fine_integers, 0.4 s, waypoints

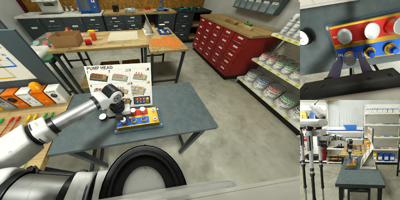R 552 110 82, 0 0 -100, 8 -100 0, 44. Base. Head -7 50. Camera 247 -9 605, 64 -8 -76, -12 -99 0
55185,10994,8219,-31386,-1320,-73,4440,0,0,0,-1232,8660

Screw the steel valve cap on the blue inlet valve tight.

55186,10984,8390,-27115,-15952,-117,4440,3,-11,0,-1230,8660
